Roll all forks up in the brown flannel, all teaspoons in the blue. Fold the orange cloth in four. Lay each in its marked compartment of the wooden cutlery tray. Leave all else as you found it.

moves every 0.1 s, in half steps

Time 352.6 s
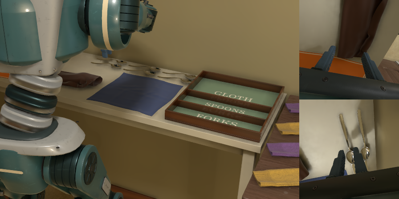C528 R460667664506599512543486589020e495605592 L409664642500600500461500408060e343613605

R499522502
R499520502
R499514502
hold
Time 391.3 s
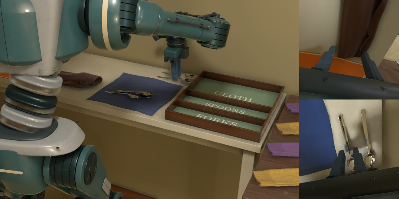C528 R526675632504600508544491590019e546605557 L409664642500600500461500408060e343613605

R501512503
hold
R500502500
R500500500500500500496
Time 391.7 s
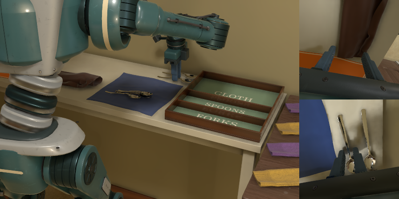C528 R527676632504600508543491590018e546606558 L409664642500600500461500408060e343613605

hold
R500500500500500500496
hold
R500500500500500500497
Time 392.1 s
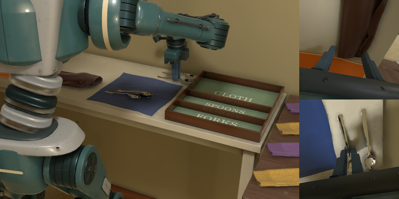C528 R527676632504600508543491590006e546606558 L409664642500600500461500408060e343613605

hold
R500500500500500500497
hold
hold
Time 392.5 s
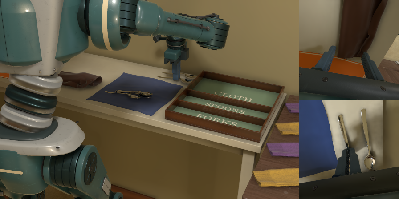C528 R527676632504600508543491590004e546606558 L409664642500600500461500408060e343613605

R500500500500500500505
hold
hold
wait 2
R499488497
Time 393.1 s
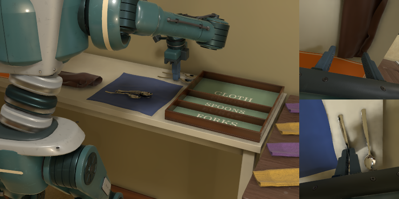C528 R527676632504600508543491590005e546606558 L409664642500600500461500408060e343613605

R498476495
R496466494
R495462491
R486464486
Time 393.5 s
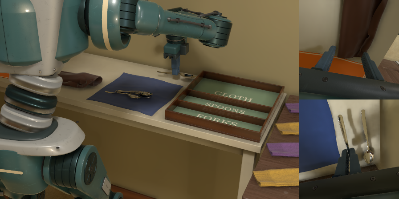C528 R526670631504600508543491590005e547603556 L409664642500600500461500408060e343613605

R474470479
R456474469
R441476461
R428480453
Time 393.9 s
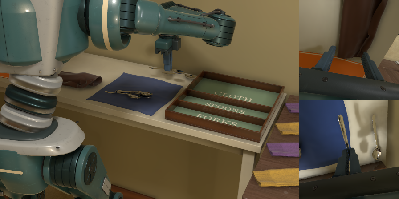C528 R518664626504600508543491590005e549602554 L409664642500600500461500408060e343613605

R423486451499500502500
R423494451e499500502
R425500450
R424510449
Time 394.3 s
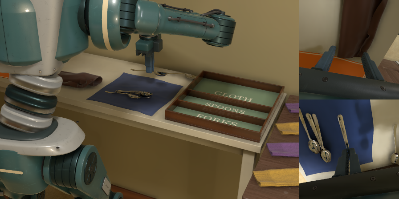C528 R500661613504600508543491590005e549602554 L409664642500600500461500408060e343613605

R419520445
R423526445500500500500
R432528450
R452526465
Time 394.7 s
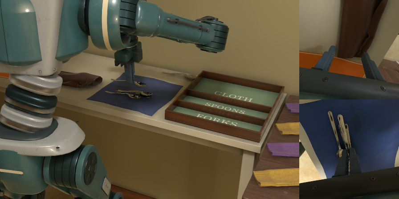C528 R483666601504600508544491590005e545609557 L409664642500600500461500408060e343613605

R472522480
R488520493
R496520498
R500518500
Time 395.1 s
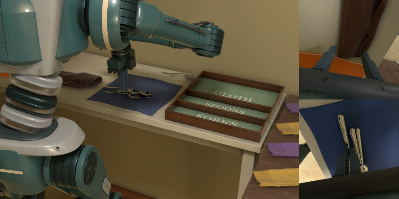C528 R479671599504600507544492590005e543612558 L409664642500600500461500408060e343613605

R500514500
R500510500
R500508500
hold
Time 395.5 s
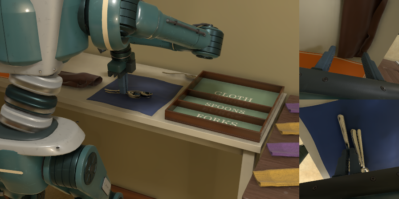C528 R479674599504600507544491590005e542613557 L409664642500600500461500408060e343613605

hold
hold
R500500500500500500510
R500500500500500500507
hold
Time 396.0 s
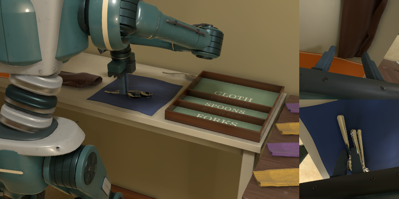C528 R479674599504600508543491590013e542613557 L409664642500600500461500408060e343613605

hold
hold
hold
R500494500
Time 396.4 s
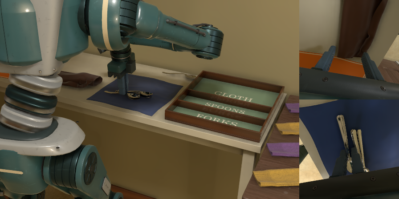C528 R479674599504600507543491590012e542613557 L409664642500600500461500408060e343613605

R499486497
R498476495
R498472495
R499476497
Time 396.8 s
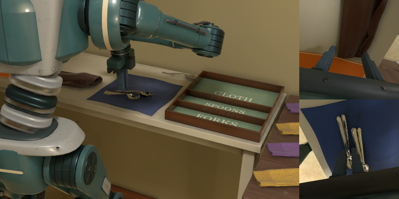C528 R479669598504600508543491590012e543612558 L409664642500600500461500408060e343613605

R499484497
R499492497
hold
hold
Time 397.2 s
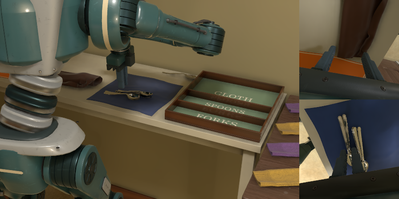C528 R479667597504600507543492590012e543611558 L409664642500600500461500408060e343613605

R511496509502500501503
R525494519503500499500
R541490532503500497500
R555486544505500498500
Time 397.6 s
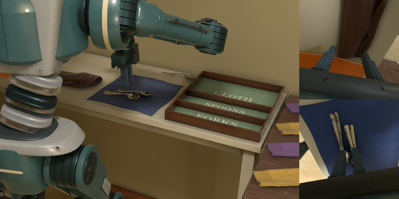C528 R483666600505600509543490590015e545609556 L409664642500600500461500408060e343613605

R567486553505500498500
R572486557506500496503
R571488559508500497500
R570492557508500497500
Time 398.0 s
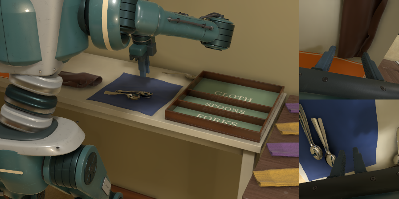C528 R497663612507599513543485589018e549604553 L409664642500600500461500408060e343613605

R568500556506500496500
R570504557506500496500e504486502
R573508560506500496500
R575510561508500497500
